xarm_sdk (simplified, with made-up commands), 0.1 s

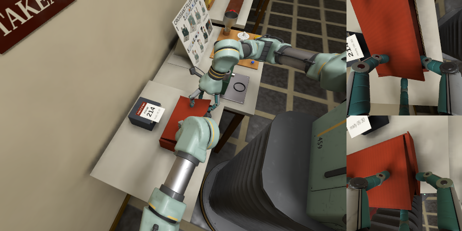R 455 -155 913, 15 24 -96, -63 -72 -28, 66, tips 0 -44 146, 32 19 146, -36 21 147. L 444 33 914, 20 -23 -95, -94 -31 -12, 67, tips 0 42 146, 40 -22 147, -32 -19 146. Base. Camera 376 258 1503, 23 -45 -86, -90 -44 -2
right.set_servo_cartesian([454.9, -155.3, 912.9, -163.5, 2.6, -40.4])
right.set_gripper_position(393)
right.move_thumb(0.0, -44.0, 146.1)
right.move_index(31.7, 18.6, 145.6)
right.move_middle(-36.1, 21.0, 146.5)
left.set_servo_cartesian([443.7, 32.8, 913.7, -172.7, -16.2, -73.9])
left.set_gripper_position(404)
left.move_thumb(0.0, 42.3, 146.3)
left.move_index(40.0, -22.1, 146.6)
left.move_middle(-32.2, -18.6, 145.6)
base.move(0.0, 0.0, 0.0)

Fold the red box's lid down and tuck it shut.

right.set_servo_cartesian([455.3, -155.3, 912.1, -163.8, 2.3, -40.4])
right.set_gripper_position(306)
right.move_thumb(0.0, -39.8, 145.6)
right.move_index(31.5, 18.7, 145.7)
right.move_middle(-32.9, 17.9, 145.8)
left.set_servo_cartesian([443.5, 33.0, 910.9, -172.8, -15.4, -73.8])
left.set_gripper_position(315)
left.move_thumb(0.0, 40.0, 145.8)
left.move_index(33.1, -19.5, 146.2)
left.move_middle(-32.6, -18.6, 145.7)
base.move(0.0, -0.2, 0.0)
